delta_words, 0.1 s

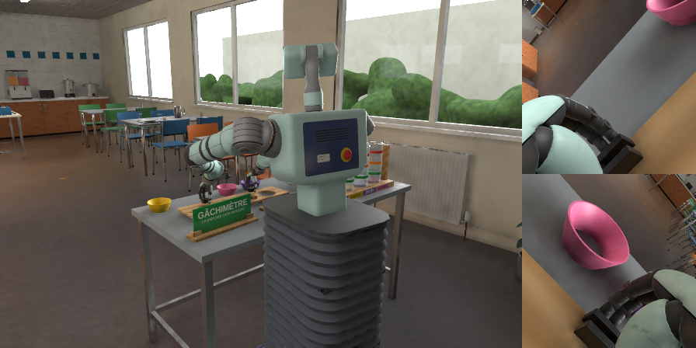R -53 577 1929, 0 100 0, -64 -1 77, 38, tips 13 14 104, 18 64 106, 4 65 105. L -266 578 1754, 0 100 0, 63 0 -78, 38, tips 13 -14 104, 18 -65 105, 3 -65 105. Base. Camera 621, 0 25 97, 100 1 0

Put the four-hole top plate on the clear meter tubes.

R left 1 tipaway 0 close 1t500500501i500500500m500500501 L right 0 tipaway 0 open 1t500500500i500500500m500500500 B500500500
